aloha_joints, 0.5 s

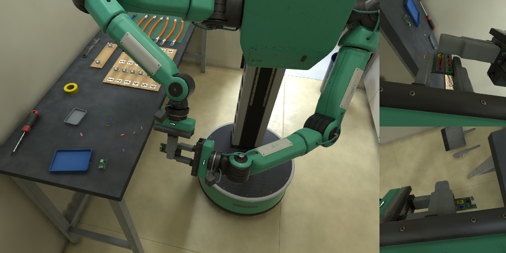R joints -50 117 32 130 -125 57 90, 523 -351 979, 49 -10 -86, -22 -98 -1, 0. L joints 38 -11 -54 68 -75 47 -17, 495 -348 962, -21 -98 -1, -49 10 87, 29. Torso joints 659. Camera 1005 -245 1679, -65 -7 -76, -10 99 0
[0.670, -0.198, -0.949, 1.191, -1.300, 0.829, -0.289, 0.26, -0.876, 2.049, 0.560, 2.277, -2.180, 0.993, 1.562, 0.00, 0.659]

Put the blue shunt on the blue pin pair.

[0.670, -0.197, -0.950, 1.192, -1.301, 0.827, -0.288, 0.00, -0.680, 1.799, 0.426, 2.227, -2.128, 1.023, 1.236, 0.24, 0.659]
